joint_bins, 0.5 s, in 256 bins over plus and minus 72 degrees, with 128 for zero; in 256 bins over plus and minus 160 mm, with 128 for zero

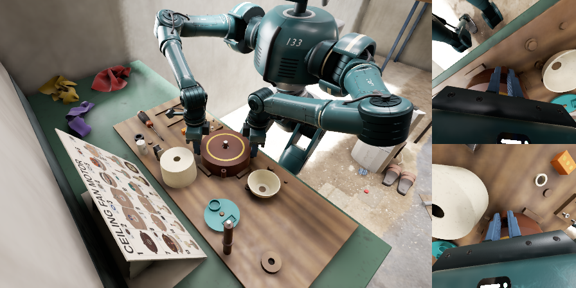R joints 103 14 -115 92 -77 68 119, 453 -27 880, 0 0 -100, -72 -69 0, 16. L joints 102 37 -113 130 -93 72 -135, 317 115 880, 1 0 -100, 73 69 0, 16. Torso joints 360. Base. Camera 784 460 1485, -46 -54 -71, -75 66 -1

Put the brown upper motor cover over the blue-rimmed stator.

128 128 128 128 128 128 128 60 128 128 128 128 128 128 128 71 127 128 128 128
